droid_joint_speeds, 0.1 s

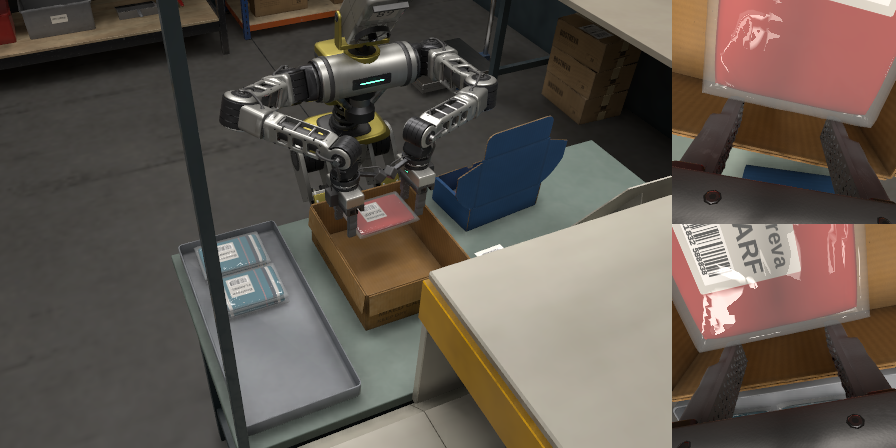R joints 115 45 -113 90 108 -85 -52, 487 -242 142, 0 1 -100, 100 4 0, 61. L joints 99 -1 -89 64 97 -94 -22, 481 -58 143, 1 -1 -100, -100 -4 -1, 60. Torso joints 327. Base. Camera 1590 -729 1200, -69 29 -66, 39 92 0

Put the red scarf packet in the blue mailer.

[0.01, 0.01, 0.00, 0.02, 0.00, 0.00, 0.01, 0.45, 0.01, -0.01, 0.01, -0.04, 0.00, -0.01, -0.03, 0.46, 0.001, 0.000, 0.000, 0.00]
